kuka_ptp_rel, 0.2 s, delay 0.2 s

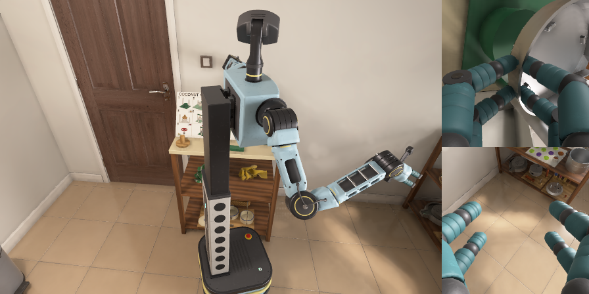R joints 1 36 13 113 -125 63 -106, 557 -340 275, 78 28 -56, 34 -94 0, 66, tips 19 -41 131, 19 41 131, -19 41 131, -19 -41 131. L joints 23 90 -53 59 -48 86 -132, 306 573 171, -2 -54 -84, -1 -84 54, 0, tips 19 8 129, 19 -6 128, -19 -7 128, -19 7 129. Torso joints 848. Base. Camera -278 -926 907, 17 81 -56, 98 -21 0

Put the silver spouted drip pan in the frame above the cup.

R: GRIP(66.4)
L: PTP_REL {A1 -0.08, A2 -1.21, A3 0.08, A4 -1.08, A5 -0.54, A6 -0.27, A7 -0.37}
L: GRIP(0.3)
